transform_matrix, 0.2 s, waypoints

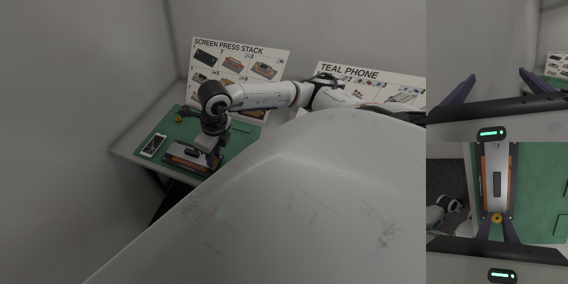R 326 -236 49, 1 0 -100, 29 -96 0, 29. L 361 385 427, 91 -41 -11, -41 -91 0, 128. Base. Head -42 52. Camera 125 -50 507, 45 -41 -79, -68 -74 0
right matrix: 0.956 0.294 0.005 0.326 0.294 -0.956 0.000 -0.236 0.005 0.002 -1.000 0.049; gripper: 0.029
left matrix: 0.101 -0.410 0.906 0.361 -0.049 -0.912 -0.408 0.385 0.994 -0.003 -0.112 0.427; gripper: 0.128
base: 0.000 0.000 0.000
head: -0.741 0.914

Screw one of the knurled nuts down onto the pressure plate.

right matrix: 0.985 -0.175 0.003 0.326 -0.175 -0.985 -0.003 -0.236 0.004 0.002 -1.000 0.049; gripper: 0.023
head: -0.740 0.914
